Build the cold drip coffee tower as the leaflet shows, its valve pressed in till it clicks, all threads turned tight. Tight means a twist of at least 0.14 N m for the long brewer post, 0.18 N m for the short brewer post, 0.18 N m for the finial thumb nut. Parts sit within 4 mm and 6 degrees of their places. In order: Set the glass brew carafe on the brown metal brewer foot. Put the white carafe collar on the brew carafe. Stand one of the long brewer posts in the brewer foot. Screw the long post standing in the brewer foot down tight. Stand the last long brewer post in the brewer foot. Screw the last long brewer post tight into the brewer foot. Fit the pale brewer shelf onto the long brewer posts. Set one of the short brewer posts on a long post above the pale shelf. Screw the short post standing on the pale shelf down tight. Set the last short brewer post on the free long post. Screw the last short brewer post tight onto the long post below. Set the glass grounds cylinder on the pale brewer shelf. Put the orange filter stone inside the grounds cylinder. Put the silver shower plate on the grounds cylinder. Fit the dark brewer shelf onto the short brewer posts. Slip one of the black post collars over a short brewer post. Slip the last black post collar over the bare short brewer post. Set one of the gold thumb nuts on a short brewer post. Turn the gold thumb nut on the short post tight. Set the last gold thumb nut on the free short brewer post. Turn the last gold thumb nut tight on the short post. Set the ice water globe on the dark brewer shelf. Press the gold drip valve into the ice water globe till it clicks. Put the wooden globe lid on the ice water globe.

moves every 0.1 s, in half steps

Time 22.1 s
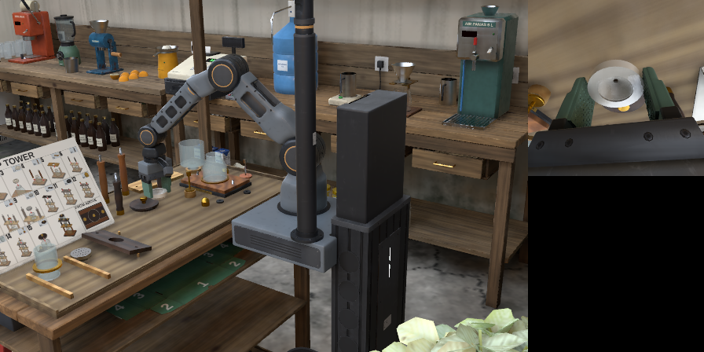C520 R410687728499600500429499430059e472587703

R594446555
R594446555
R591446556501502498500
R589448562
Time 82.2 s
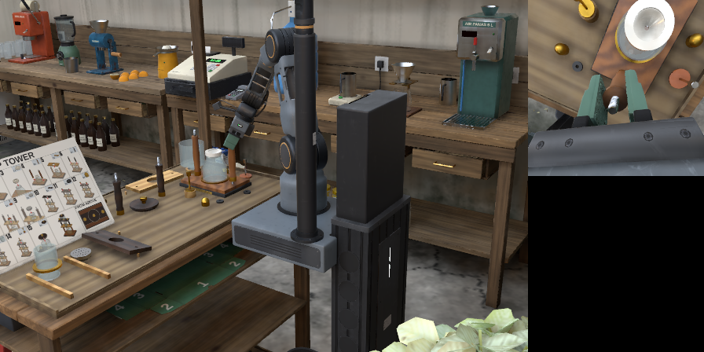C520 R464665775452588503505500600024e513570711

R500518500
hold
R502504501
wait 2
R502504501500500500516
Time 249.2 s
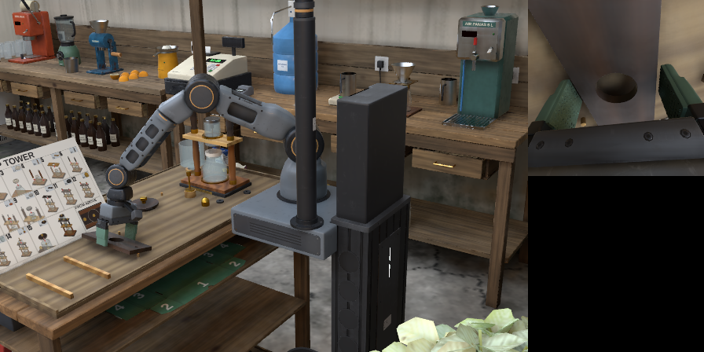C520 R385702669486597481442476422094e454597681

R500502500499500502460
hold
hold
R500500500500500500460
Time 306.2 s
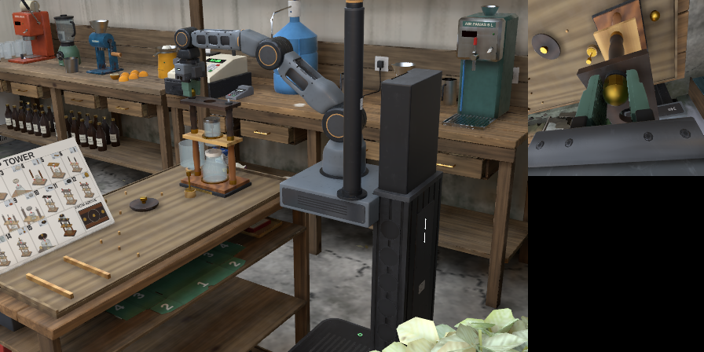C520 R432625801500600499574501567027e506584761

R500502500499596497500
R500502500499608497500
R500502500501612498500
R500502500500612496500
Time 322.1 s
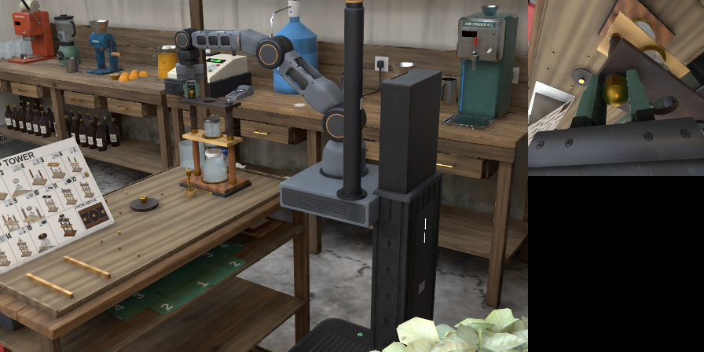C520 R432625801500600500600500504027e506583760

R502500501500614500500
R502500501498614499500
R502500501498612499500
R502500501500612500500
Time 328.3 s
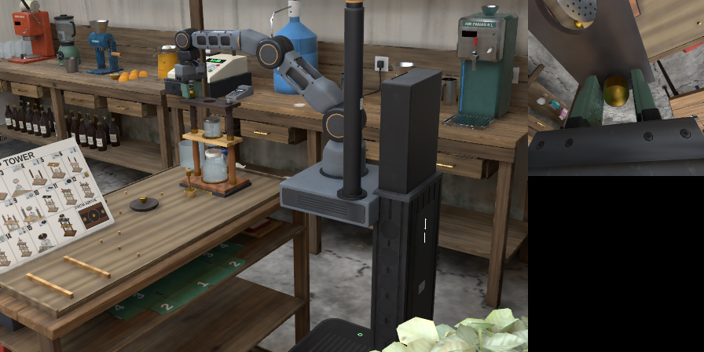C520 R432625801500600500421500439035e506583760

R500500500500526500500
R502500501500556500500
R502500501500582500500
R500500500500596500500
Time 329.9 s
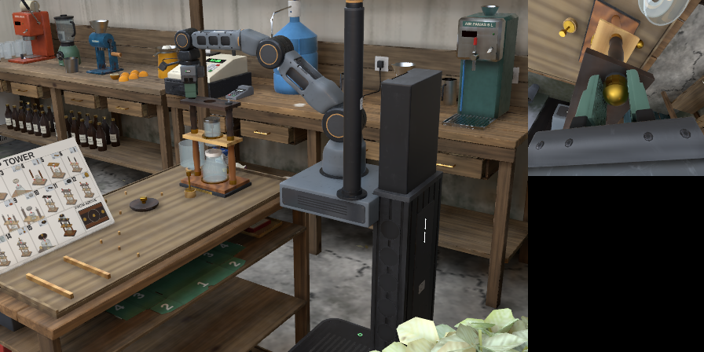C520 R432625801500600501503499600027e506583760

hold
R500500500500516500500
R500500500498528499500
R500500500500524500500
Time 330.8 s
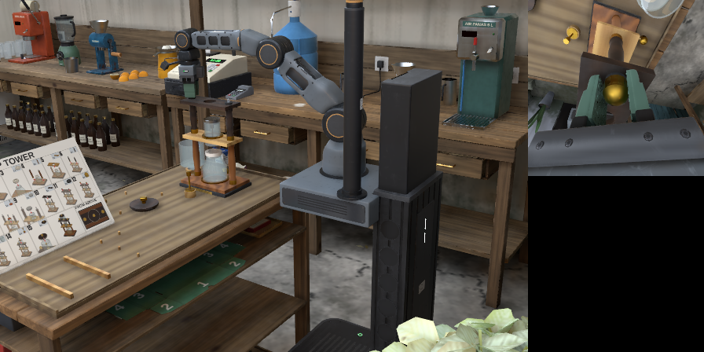C520 R432625801500600500518500598027e506583760

R500500500500524500500
hold
hold
R500500500500504500517
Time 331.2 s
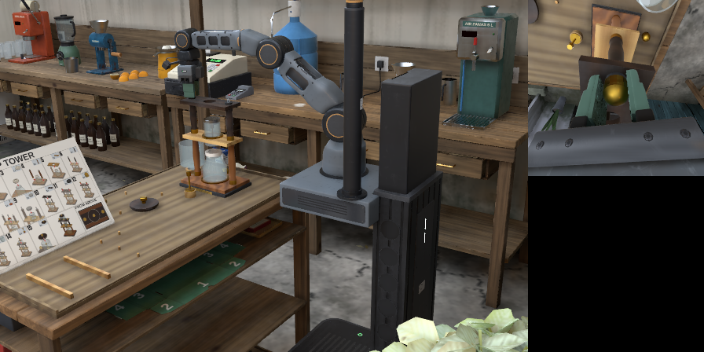C520 R432625801500600501529499596027e506583760

hold
hold
hold
hold
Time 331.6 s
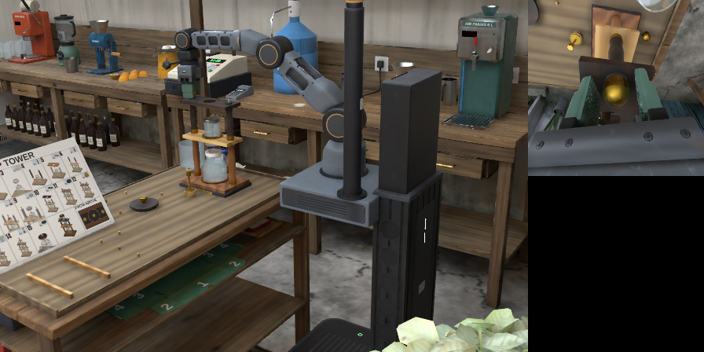C520 R432625801500600501531499595044e506583760

hold
R502498501
R502492501
R500482500
R500464500
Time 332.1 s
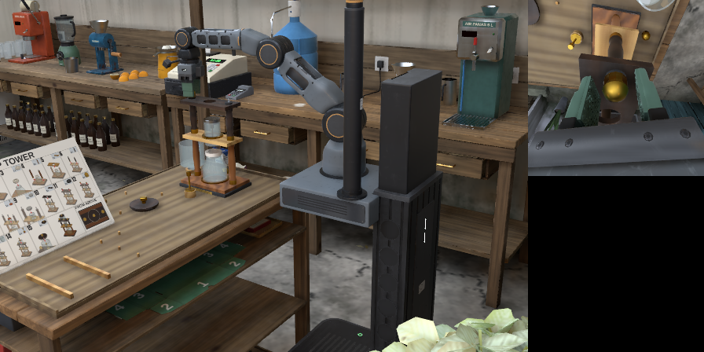C520 R432624801500600501531499595044e506583760

R504448502500494500500
R522444514498472499500
R542450529499446497500
R555466539501426498500
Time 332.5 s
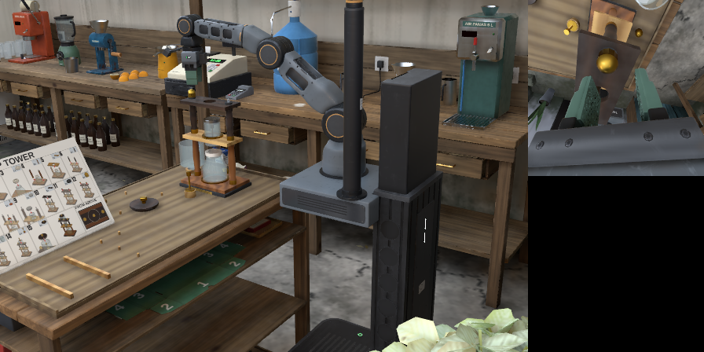C520 R437613804501600500511500599044e507583762

R557480539501418498500
R554492536502416496500
R548500535502414496500
R543512531502414496500
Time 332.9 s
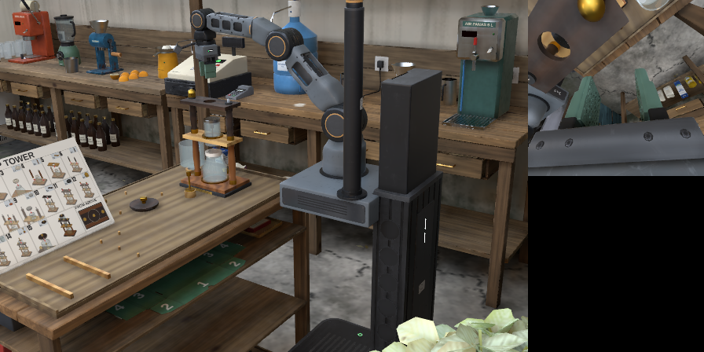C520 R448610812502600502452500588044e515577763

R538522527503414499500
R532532522503414499500
R525538517503414499500
R518542514503416497500
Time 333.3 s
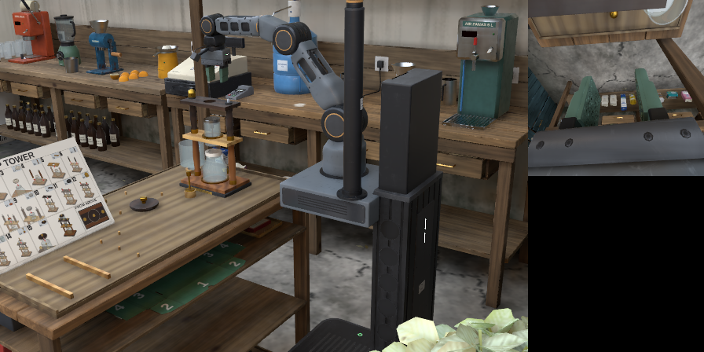C520 R455617817502600504410500543044e520572762

R512544512504416500500
R509546508504414500500
R507546505503414499500
R503548503503414499500
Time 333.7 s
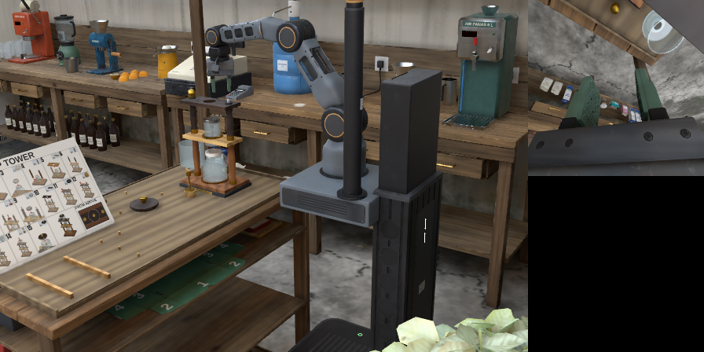C520 R457625818499600507401500489044e523571761

R503548503502414501500
R502548501503414503500
R500548500503416503500
R500550500502416501500
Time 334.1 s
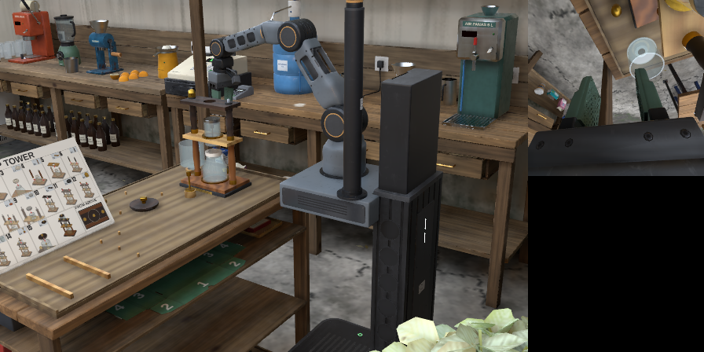C520 R458637819493600506431500427044e524570762

R500552500502414501500
R500554500502414501500
R498554499501414503500
R499560497499414502500
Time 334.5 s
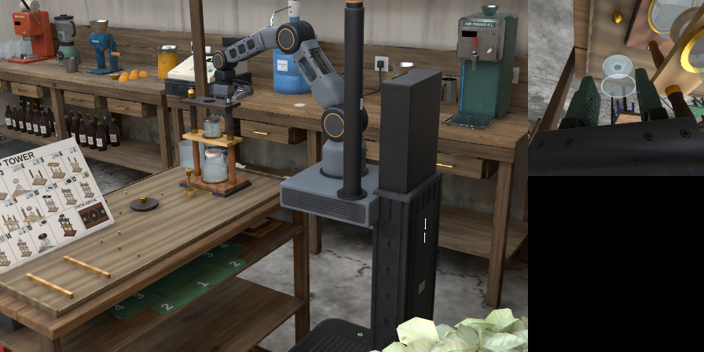C520 R458648819490600502487500401044e522573764

R501566498500414500500
R501574498502416501500
R501582498502420501500
R500600500500446500500
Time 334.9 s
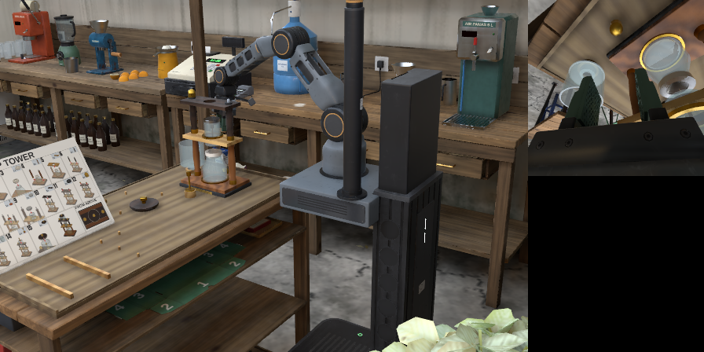C520 R458664818491599496547500412044e518578769

R500616500500474500500
R500620500
R502610501
R502582501
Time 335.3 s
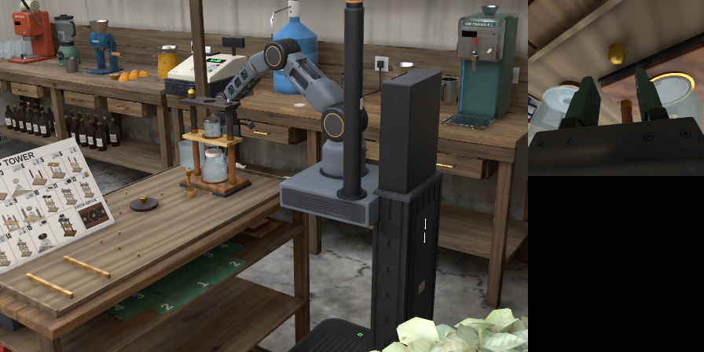C520 R458688818492599494557500418044e511588775

R500552500
R500524500
hold
hold
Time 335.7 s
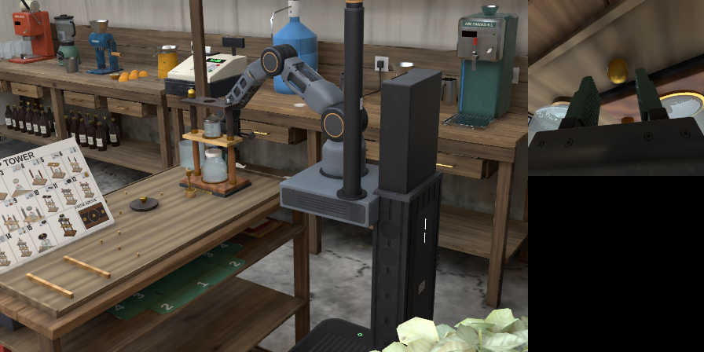C520 R458696818491599494557500417044e510592777

hold
R499510497
R497524497
R495536496
R495538496
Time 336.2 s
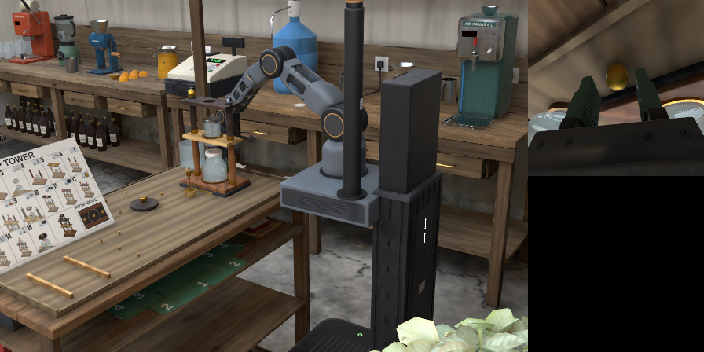C520 R457700818492599494556500417044e508595777

R495532496
R497520497
hold
R500502500
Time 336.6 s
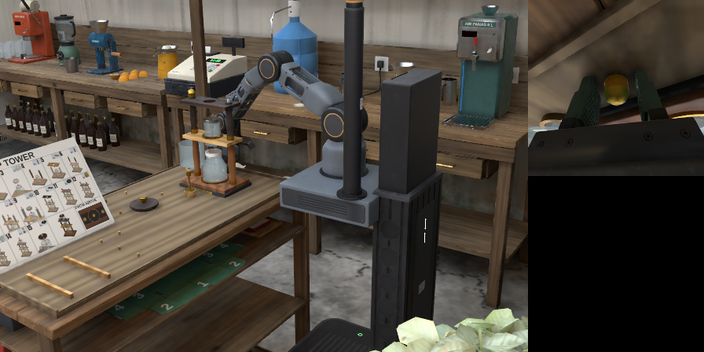C520 R457705817492599494556500417044e507598778

hold
hold
R500500500500498500460
R500500500500498500460
R500500500500500500460
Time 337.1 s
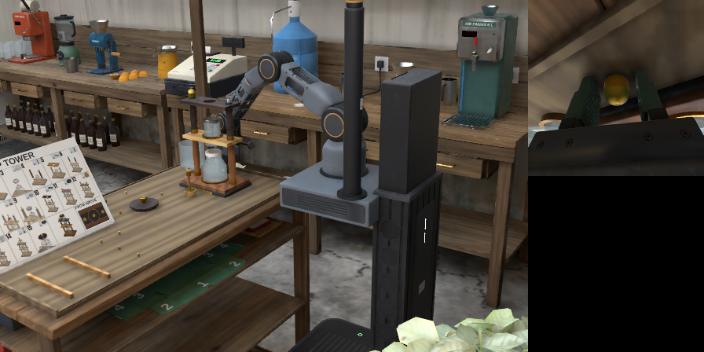C520 R457705817492599494557500418043e507598778

hold
R500500500500500500466
hold
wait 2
R500496500
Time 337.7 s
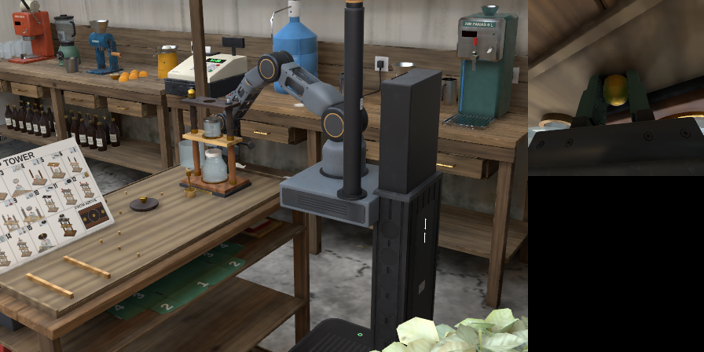C520 R457705817492599494557500418027e507598778

R500490500
R503472497
R507452494500498500500
R513426490500490500500
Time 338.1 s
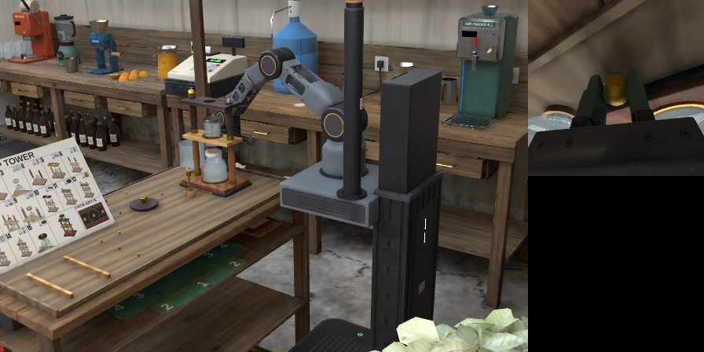C520 R457699817491599495557500418027e508594777

R520404484500480500500
R524388480500470500500
R525386478501464498500
R526386479499458497500
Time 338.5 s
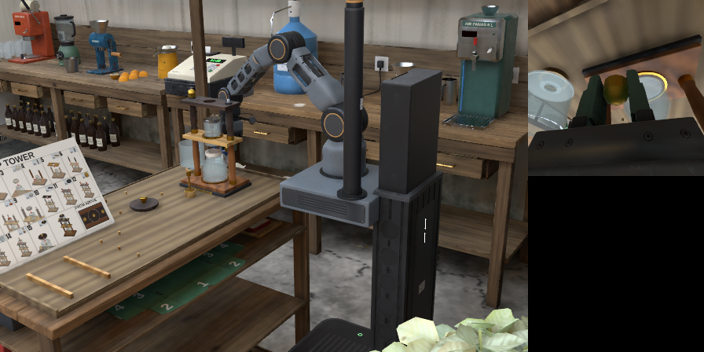C520 R461680813492599494570501428027e517579769

R526386479498454499500
R526386479500452500500
R526384479500450500500
R525386478498448499500
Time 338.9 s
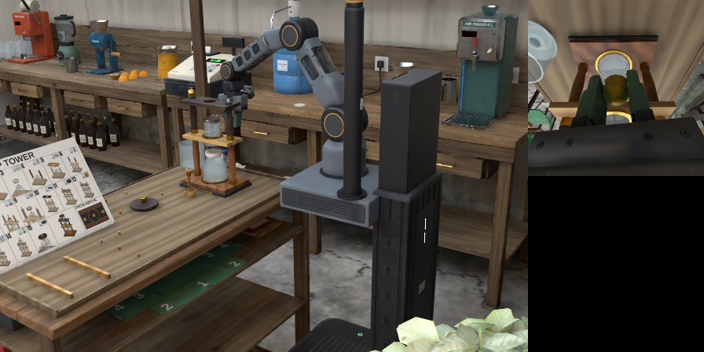C520 R467653808495600492591501459027e526568761

R525386478498448499500
R521388470500450500500
R517390459501450498500
R507398442501452498500
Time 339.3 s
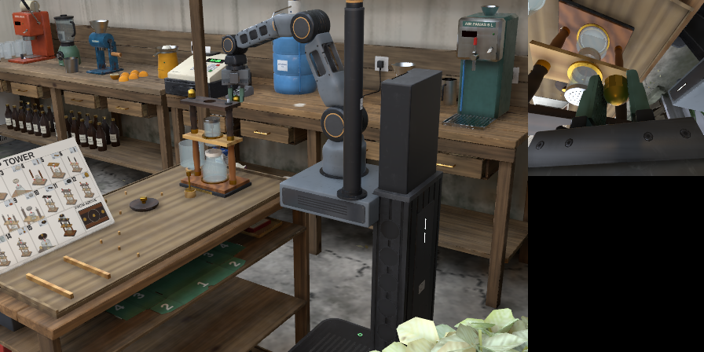C520 R472630801499600491600500495027e535562752

R497412425500456500500
R485434411498462499500
R477456406498468499500
R474476417498476499500
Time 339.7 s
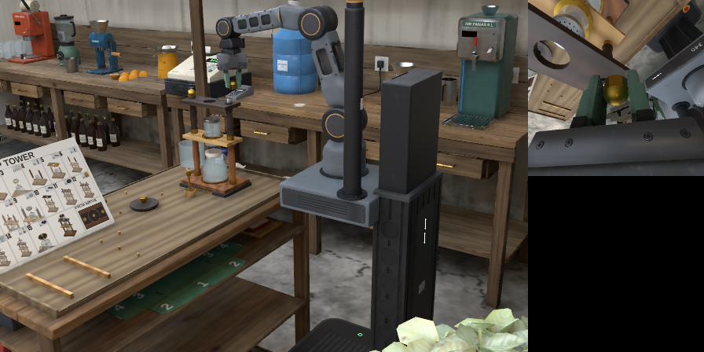C520 R469615784502600491597500523027e539559744

R479490441500484500500
R488498467
hold
R499500497
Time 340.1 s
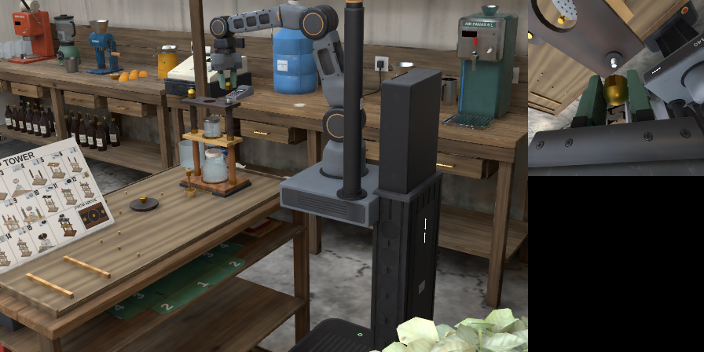C520 R467614776503600491595500530027e540558741

hold
hold
R498514499498500499500
R498528499
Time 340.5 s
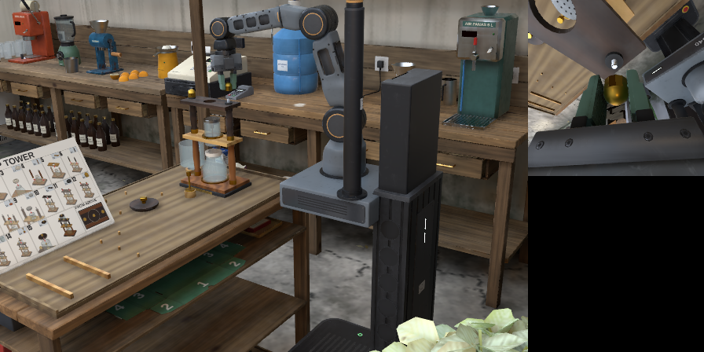C520 R466616775503599490595500530027e540559741

R498534499497500501500
R500532500497500501500
R500524500
R500520500
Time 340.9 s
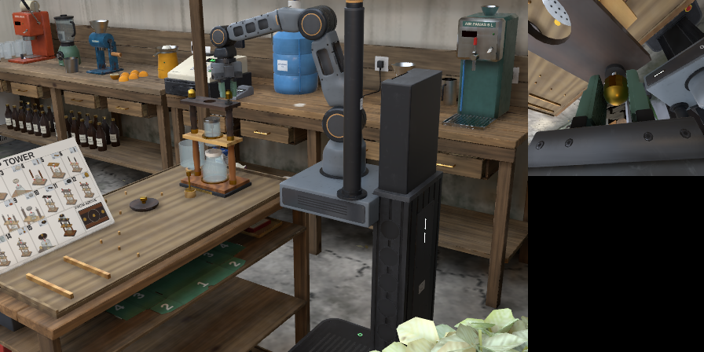C520 R466621775503599489595500530027e539559742

R500518500
R501516498
R500510500
hold
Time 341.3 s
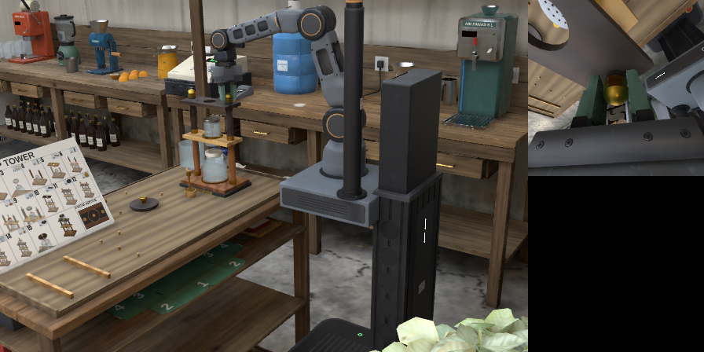C520 R466624775503599489595501530027e538559742

hold
R501504498500500500514
hold
hold
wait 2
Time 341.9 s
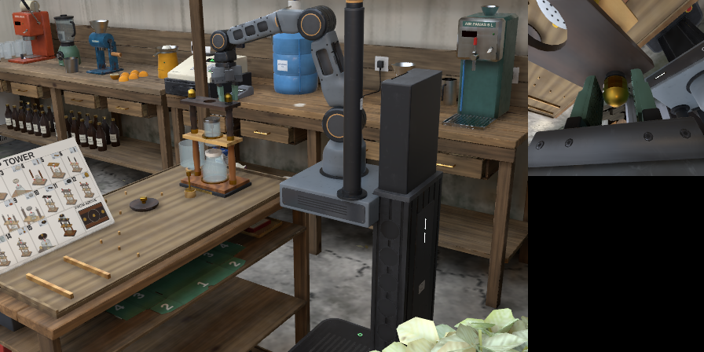C520 R466625775503599489595500530040e538559742

hold
hold
hold
R499500502500494500500
R499500502502486501500
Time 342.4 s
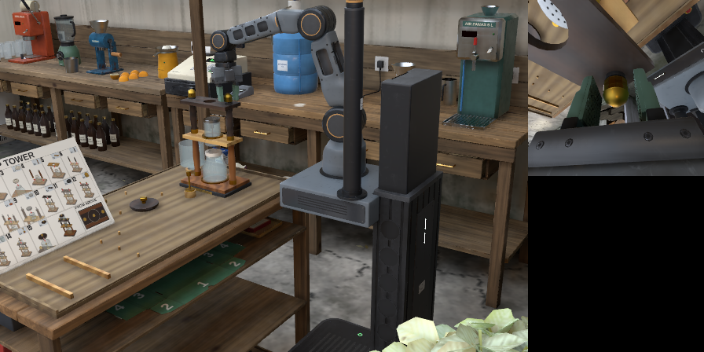C520 R466625775503599489595501531041e538559742

R500500500507472503500
R501498498515454506500
R503498499514440508500
R502500501510436507500
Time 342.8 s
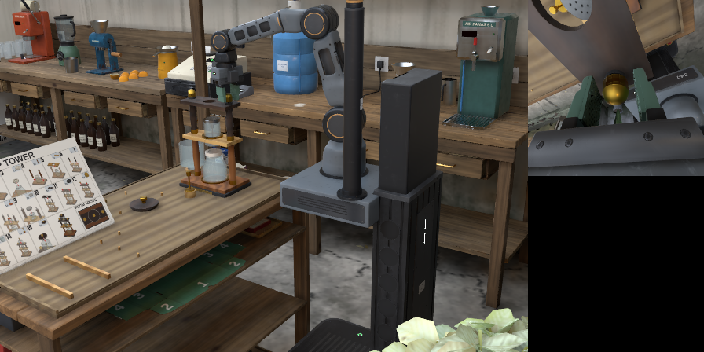C520 R466624775501600498577500564041e540558740

R499500502505444504500
R500500500502462501500
R500500500500480500500
R500500500500492500500
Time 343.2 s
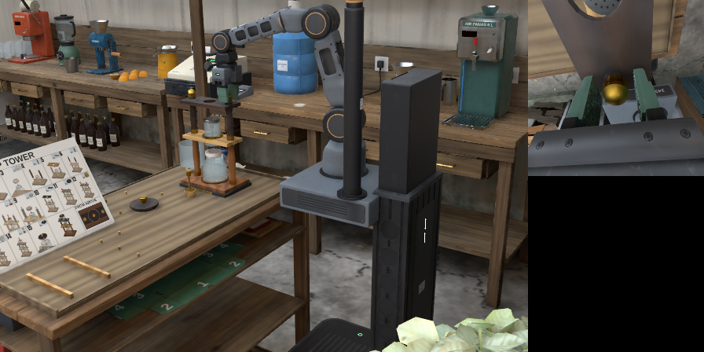C520 R466625775500600500559500581041e541558740

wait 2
R500500500500500500460
R500502500500502500500
R500502500500512500500
R500502500500528500500
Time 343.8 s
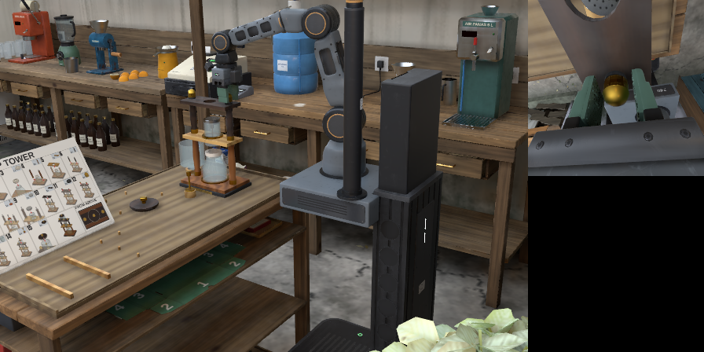C520 R466625775500600500564500577033e541558740

R500500500500560500500
R500500500500592500500
R500500500500610500500
R500500500500614500500
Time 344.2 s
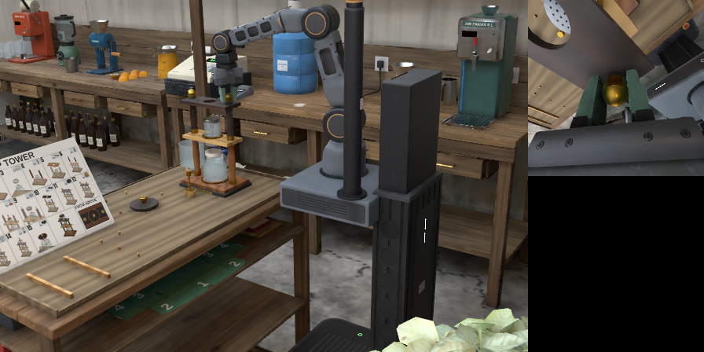C520 R466625775500600500598500521027e541558740

R500498500500614500500
R500498500500612500500
R502498501500614500500
R502498501498614499500
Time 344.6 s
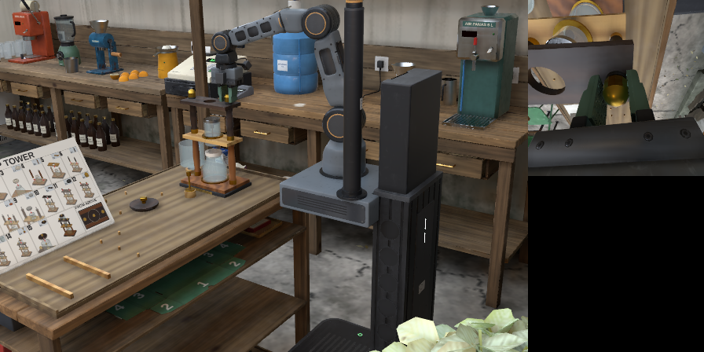C520 R466625775500600500581500442027e541558740

R502498501498614499500
R502498501500614500500
R502498501500614500500
R502498501498612499500
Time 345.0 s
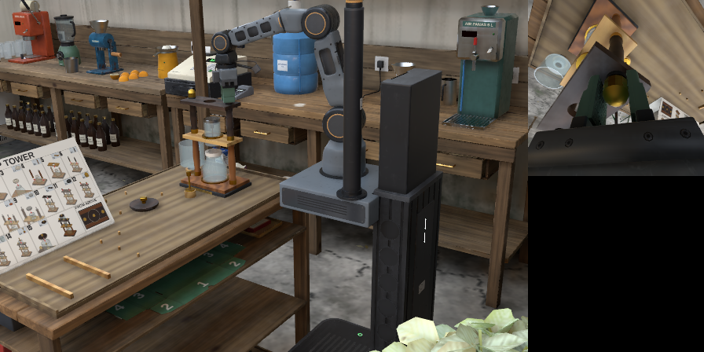C520 R466625775500600501512501401027e541558740

R503498499498612499500
R503498499500614500500
R503498499498614499500
R503498499498614499500
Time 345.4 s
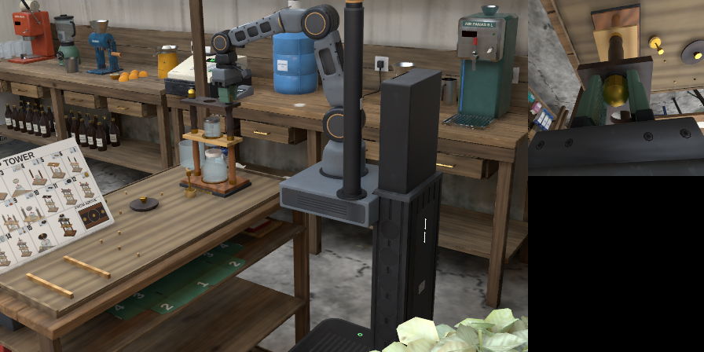C520 R466625775500600501443501418027e541558740

R501498498500614500500
R501498498499614502500
R501498498499612502500
R501498498499612502500
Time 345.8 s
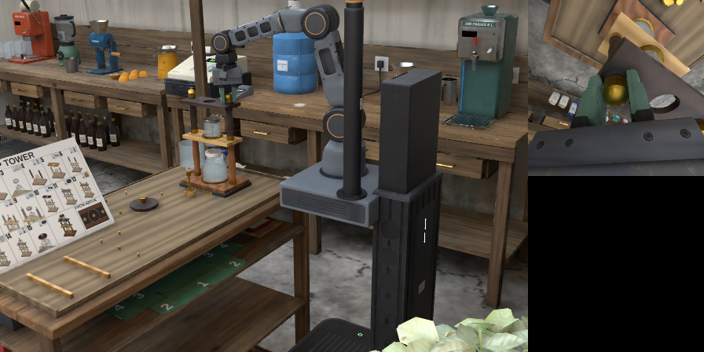C520 R466625775500600501400500496027e541558740

R501498498499614502500
R501498498499614502500
R501498498499614502500
R500498500499614502500
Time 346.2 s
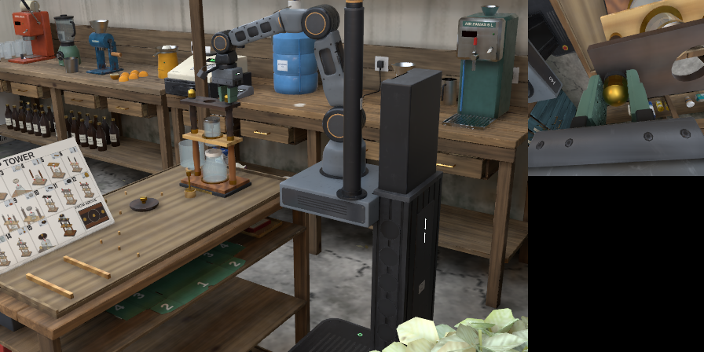C520 R466625775500600500430500571027e541558740

R500498500499614502500
R500498500499612502500
R500498500500612500500
R500498500500606500500
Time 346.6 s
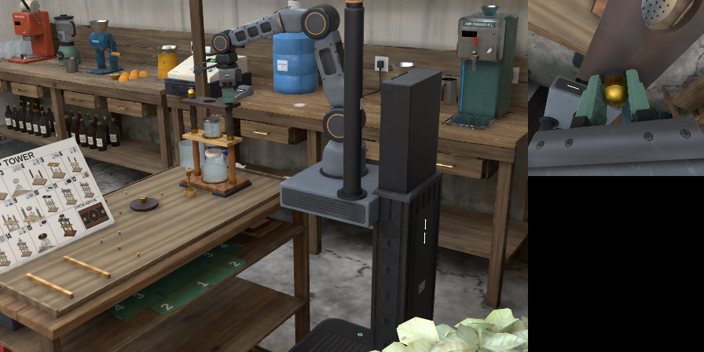C520 R466625775500600500504500600027e541558740

R500498500500568500500
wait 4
R500496500
hold
hold
R499496502500500500510
R499496502500498500508
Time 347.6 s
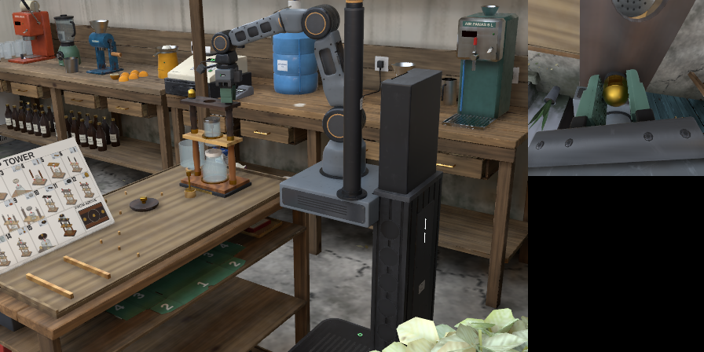C520 R466625775500600500524500597027e541558740

R500496500499490502500
R500496500499474502500
R500498500500438500500
R500500500501406498500
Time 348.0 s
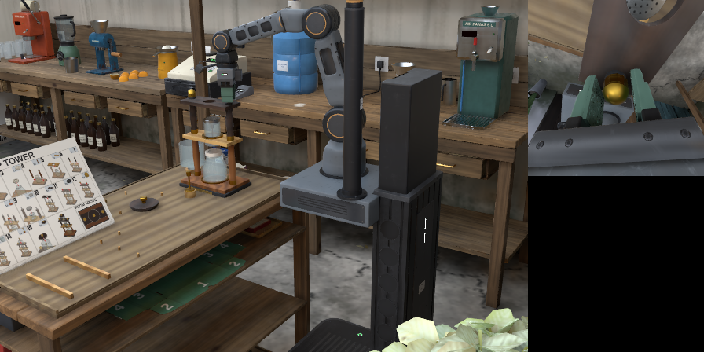C520 R466625775500600500502500600035e541558740

R500500500500390500500
R500500500500388500500
R500500500502388501500
R500502500502386501500
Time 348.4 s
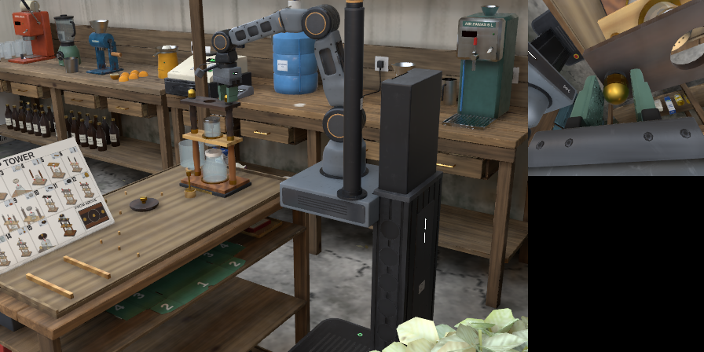C520 R466625775500600500429500570035e541558740

R500500500500386500500
R500500500500388500500
R500500500500388500500
R500500500500386500500
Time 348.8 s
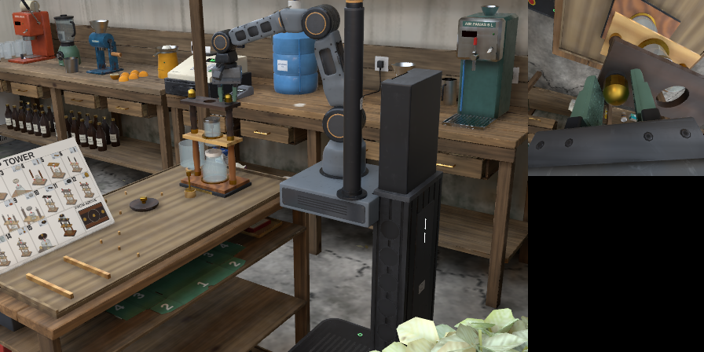C520 R466625775500600500400500505035e541558740

R500500500500386500500
R499500502500388500500
R500500500500388500500
R500500500500388500500
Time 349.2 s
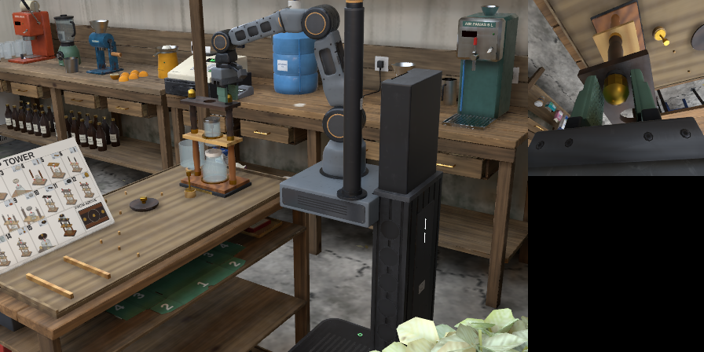C520 R466625775500600500436500423035e541558740

R502500501502386501500
R500500500502386501500
R500500500500386500500
R500500500500388500500
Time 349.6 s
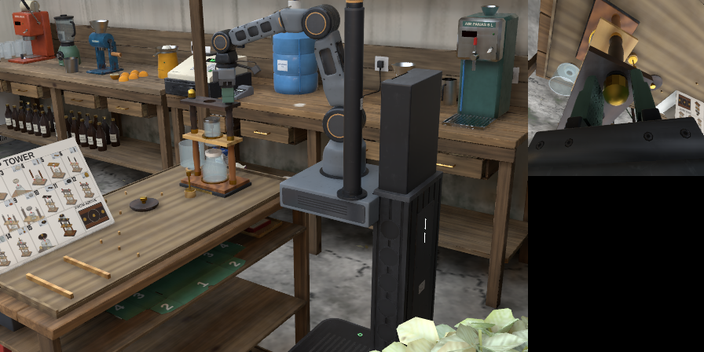C520 R466625775500600500514500401035e541558740

R500500500500388500500
R500500500500386500500
R500500500500386500500
R500500500502388501500
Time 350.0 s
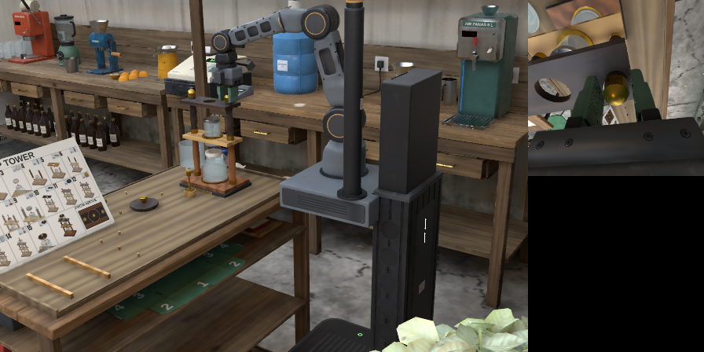C520 R466625775500600500576500435035e541558740

R500498500502388501500
R500498500500386500500
R500500500500386500500
R502502501500388500500
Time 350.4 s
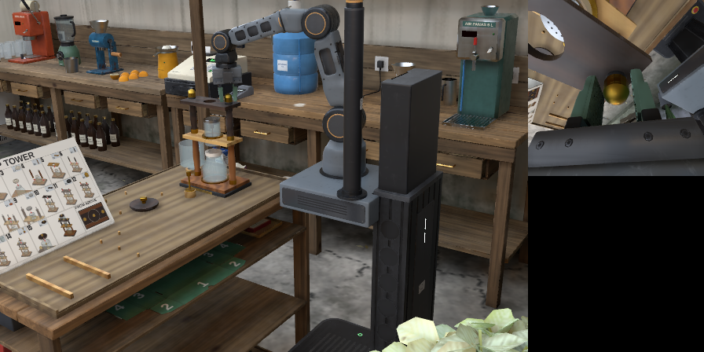C520 R466625775500600500599500513035e541558740

R500500500500388500500
R500500500500394500500
R500500500499432502500
hold
